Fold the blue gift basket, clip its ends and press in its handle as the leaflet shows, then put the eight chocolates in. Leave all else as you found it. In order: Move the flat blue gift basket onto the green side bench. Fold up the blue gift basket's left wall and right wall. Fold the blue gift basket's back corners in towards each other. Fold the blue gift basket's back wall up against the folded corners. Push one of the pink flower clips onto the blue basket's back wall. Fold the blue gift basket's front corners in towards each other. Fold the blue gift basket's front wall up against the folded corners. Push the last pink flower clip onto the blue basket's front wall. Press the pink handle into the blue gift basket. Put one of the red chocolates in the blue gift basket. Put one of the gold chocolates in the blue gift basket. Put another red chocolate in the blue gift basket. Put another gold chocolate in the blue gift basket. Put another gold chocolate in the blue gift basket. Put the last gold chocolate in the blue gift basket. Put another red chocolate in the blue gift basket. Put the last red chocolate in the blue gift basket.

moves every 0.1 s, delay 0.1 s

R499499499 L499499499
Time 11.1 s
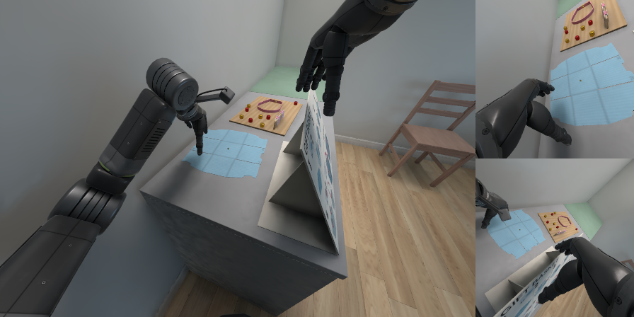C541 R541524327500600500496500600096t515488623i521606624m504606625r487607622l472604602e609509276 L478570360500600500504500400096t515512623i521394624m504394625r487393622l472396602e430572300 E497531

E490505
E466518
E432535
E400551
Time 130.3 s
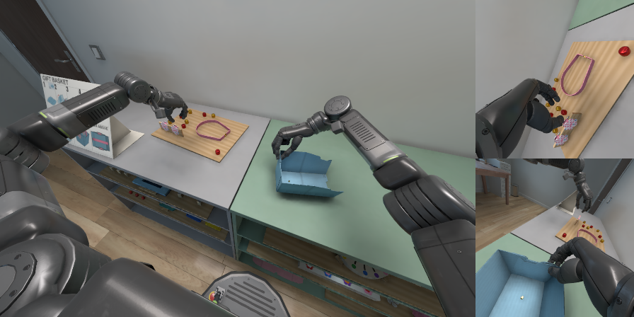C547 R544603354474594477407481531000t515541624i524555626m506555624r490543556l478542551e592569285 L439591404479593532427506432030t514475625i524431626m506431626r490460566l478461560e390552307 E522544

Rt501514495 L457508532499486499500
Rt501511496i498494498m500494497 L459511531499486499500
Rt501512495i498492497m500493496 L462518529499486499500e516503517
Rt501514494m500492496 L466525526499487500500e518505517
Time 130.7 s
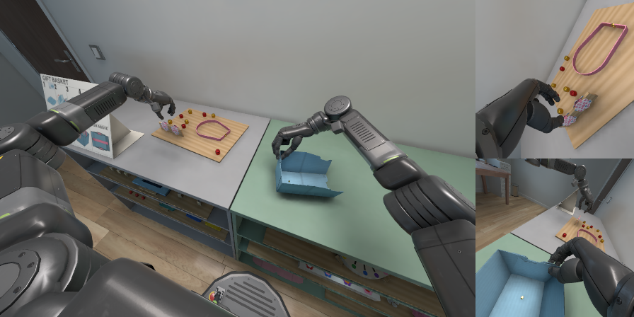C547 R544603354474594477407481531000t515541624i524555626m506555625r490543556l478542551e592569285 L424595416475593526439506421030t514475625i524431626m506431626r490460566l478461560e395554312 E522544

Rt501513495 L477519517500491500500
Rt501510497i499494498m499494498
Rt501511496m499494497 L500499500
Rt501513495i499493497
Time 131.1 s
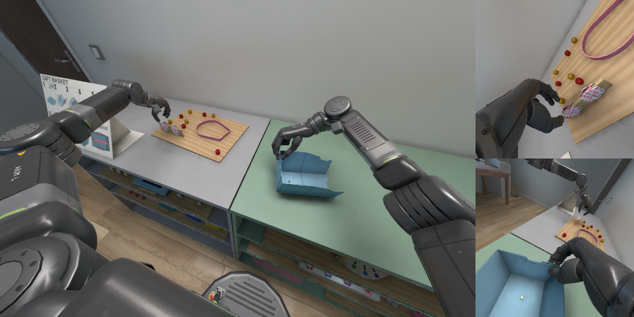C547 R544603354474594476407481531000t515541624i524555626m506555625r490543556l478542551e592569285 L414603424473594521450505414030t514475625i524431626m506431626r490460566l478461560e400555317 E522544

Rt500512496
Rt500510497i498494498m500495498
hold
Rt500511496 L501498498
Rt500513495i498492497m500493497 L501497498
Rt501514494i498491496
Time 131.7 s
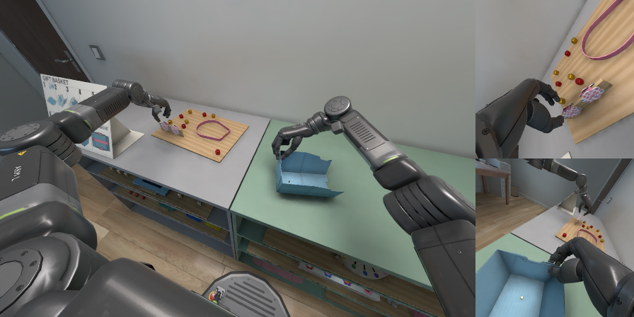C547 R544603354474594476407481531000t515541624i524556626m506555625r490543556l478542551e592569285 L414603424473594522450505414030t514475625i524431626m506431626r490460566l478461560e400555317 E522544

Rt500509496i499493497m499494497
L501498499
Rt500510497i499494498
Rm500496498 L501501499
L500509499
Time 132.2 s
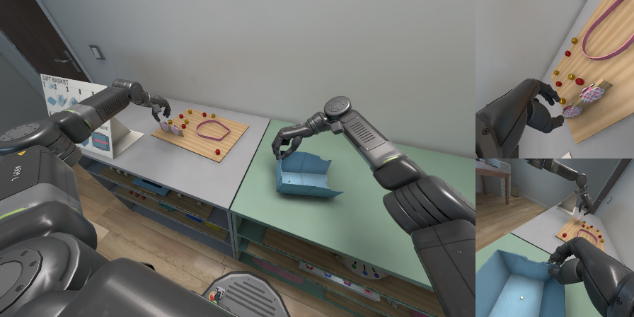C547 R544603354474594476407481531000t515541624i524555625m505555624r490543556l478542551e592569285 L414603424473594522450505414030t514475625i524431626m506431626r490460566l478461560e400555317 E522544

L500517499
L500521499
L500519498t501498500i500502500m500502500
L501515498
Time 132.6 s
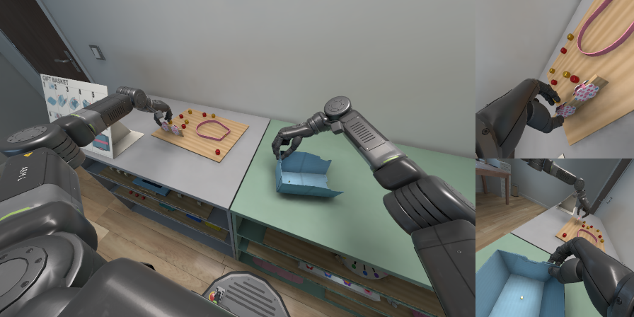C547 R544603354474594476407481531000t515541624i524555625m506555624r490543556l478542551e592569285 L414610424473594521450505414030t514475625i524431626m506431626r490460566l478461560e401557317 E522544

L501509498
L501504498
hold
L501498499
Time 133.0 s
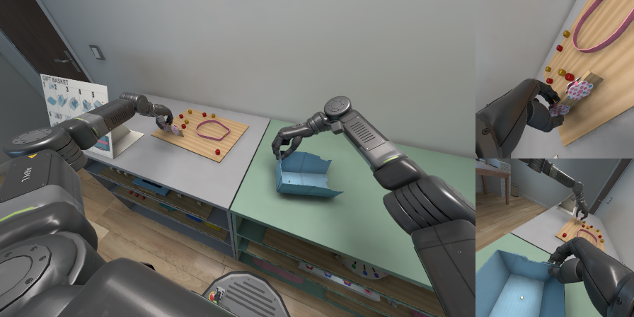C547 R544603354474594477407481531000t515541624i524555625m506555624r490543556l478542551e592569285 L414614424473594521450505414026t515474625i524433626m506432626r490460566l478461560e401559317 E522544

Lt500495500i500507500m500505500
Lm500506500
Lt500495500i500508500m500506500
Lt500495499i499508499m501506499
Lt500495500i500508500m501506500
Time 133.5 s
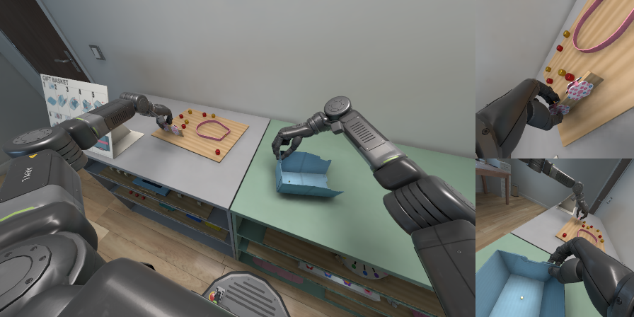C547 R544603354474594476407481531000t515541624i524555625m506555624r490543556l478542551e592569285 L414614424473594522450505414015t515469625i524440626m506438626r490460566l478461560e401559317 E522544

Li500507500m500506500
Lt500501500i500502499m500505500
Lt500494498i498506497m499502498
Lt501486495i497508496m499504497r500500497l501500497
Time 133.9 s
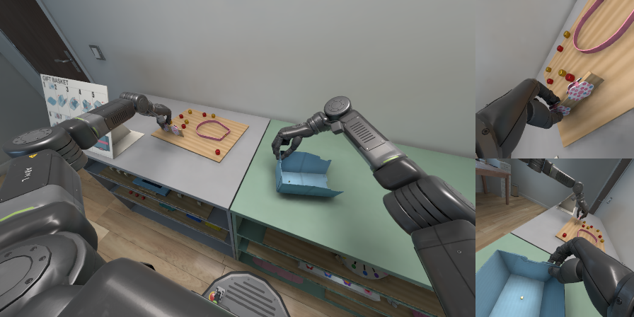C547 R544603354474594477407481531000t515541624i524556625m506555624r490543556l478542551e592569285 L414614424473594522450505414010t515468625i525444627m506443626r490460566l478461560e401559318 E522544

Ri498493497m500495498 Lt502480493i497511496m499506496
Rt500511496i498492497 Lr500500497
Lr500500497l501500497
Rm500494497 Lm500507497
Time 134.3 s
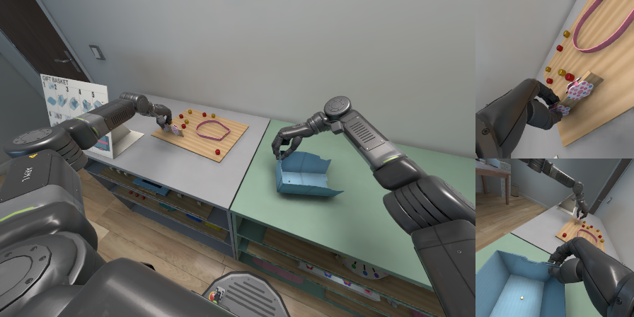C547 R544603354474594476407482531000t515541624i524555625m506555625r490543556l478542551e592569285 L414614424473594521450505414008t515466624i524444626m506443625r490460563l479461557e401559317 E522544

Lr500500497
Lr500500497l500500498
Rt500509497i498493498m500495498
L501492498t502483494r500499497l500499498
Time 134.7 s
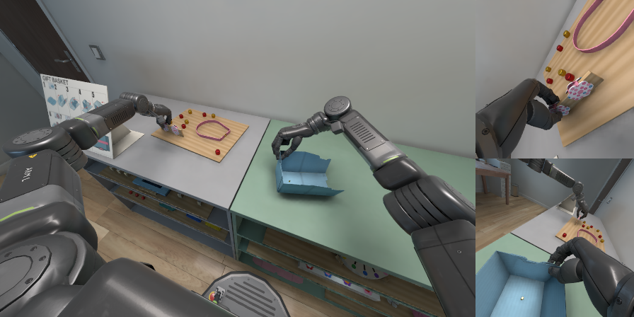C547 R544603354474594477407481531000t515541624i524555625m506555624r490543556l478542551e592569285 L414614424473594522450505414007t515466624i524444626m506443625r490460559l479461554e401559317 E522544

L501484498
Rt501511496i498492497m499494497 L501471499
Ri498493497 L501460498r499499499l500499499
Rt500510497m499495498 L511457491500504500500
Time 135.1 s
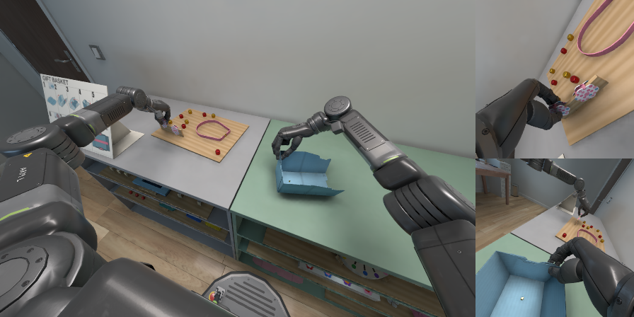C547 R544603354474594476407481531000t515541624i524555626m506555625r490543556l478542551e592569285 L414606424473594522450505414007t515466624i524444626m506443625r490459557l479460552e400558317 E522544

L525461482500509500500e490486491
L537471475500512500500r500498499l500499499
Rt501512495 L543478472500512500500
Ri498492497m500494497 L546486470499512500500
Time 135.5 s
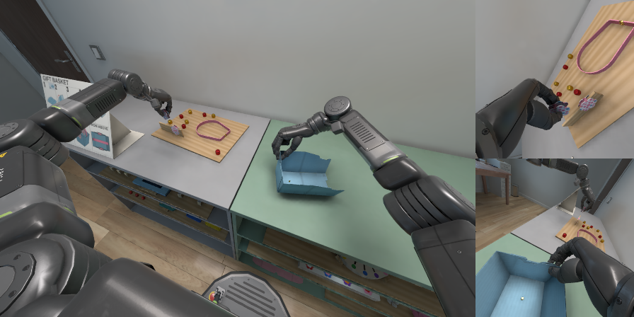C547 R544603354474594477407481531000t514541624i524555625m505555625r490543556l478542551e592569285 L425593417476594525440505421007t515466624i524444626m506443625r490458556l478458551e397552314 E522544

L546488470499512500500
L546490469500512500500
L546490469500512500500
L547492469500512499500
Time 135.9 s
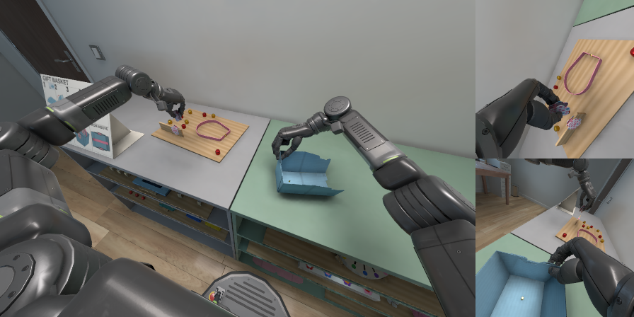C547 R544603354474594476407481531000t515541624i524555625m506555625r490543556l478542551e592569285 L443588405480594529427505432007t515466624i524444626m506443625r490457556l478458551e393552311 E522544

L547493469500513499500
L547495469499513500500e503496504
L546495470499512500500
L547495470500512500500
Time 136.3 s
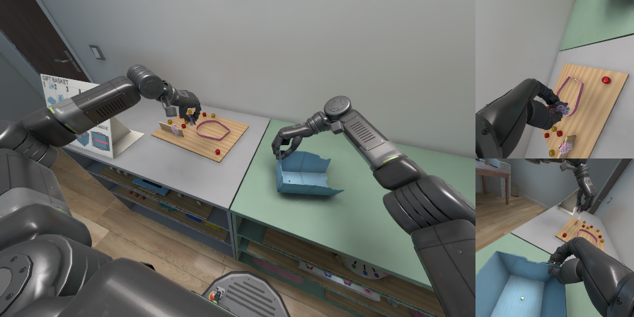C547 R544603354474594477407481531000t515541624i524555625m506555624r490543556l478542551e592569285 L462586393485594532416505446007t515466624i524444626m506443625r490457556l478458551e393551311 E522544

Rt501513495i498491496m500493497 L547495469500512499500
L547496469500512499500
L547497469500512500500
Rm500494497 L546498469500512500500
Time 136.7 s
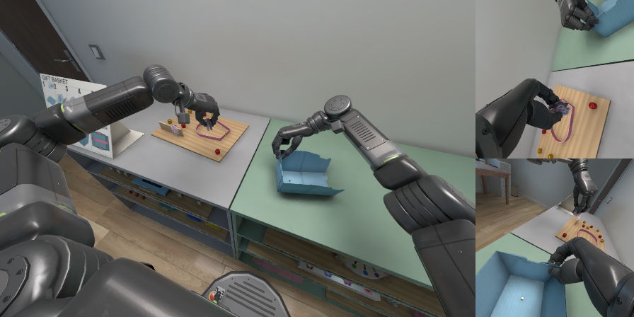C547 R544603354474594477407482531000t515541624i524555625m506555624r490543556l478542551e592569285 L481584380491594534408506460007t515466624i524444626m506443625r490457556l478458551e397550314 E522544

Rt501509497i499493498m500496498 L546498469499513500500e517497515
L547498469499513500500e518498516
L548499470500512499500e521497517
L547501469500512500500
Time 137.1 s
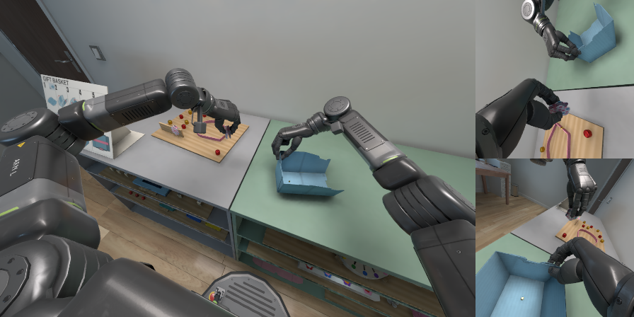C547 R544603354474594477407481531000t515541624i524555626m506555624r490543556l478542551e592569285 L499585368497594534403505477007t515466624i524444626m506443625r490457556l478458551e404550320 E522544

Rt501511496i498493497m500495497 L546499470500512500500
L547501469500513500500
L547503470500512499500
Rt501509497m499496498 L546504470500512499500
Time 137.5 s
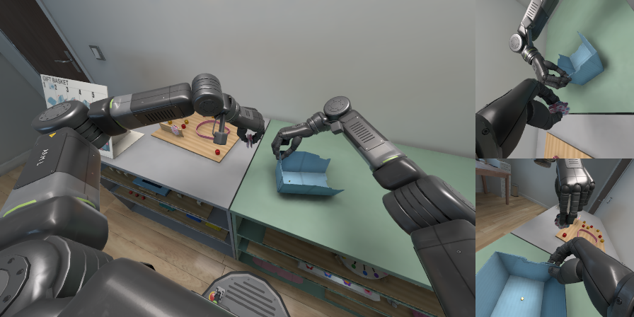C547 R544603354474594476407481531000t515541624i524555625m507555624r490543556l478542551e592569285 L516585357502594535400505492007t515466624i524444626m506443625r490457556l478458551e415550328 E522544

L545506470500512499500e535500515
L544511470500513500500
L541516473500512500500
L528514481500508500500
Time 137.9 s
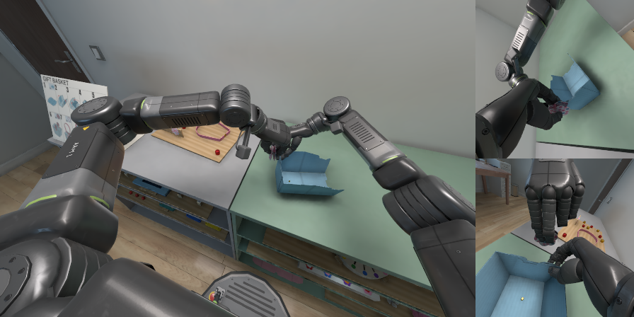C547 R544603354474594477407482531000t515541624i524555625m506555624r490543556l478542551e592569285 L536590344509594533401505511007t515466624i524444626m506443625r490457556l478458551e429551334 E522544

L513506491
Rt501511496m500495498
L499499499500500499500
Rt501512496i498492497
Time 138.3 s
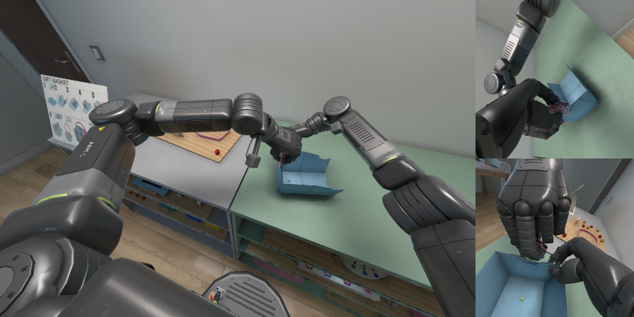C547 R544603354474594477407482531000t515541624i524555625m506555624r490543556l478542551e592569285 L541592341511594533401506516007t515466624i524444626m506443625r490457556l478458551e435553336 E522544

Rm500494498
hold
Rt501513496
L499499499
hold
Rt502514494i497491496m499493496
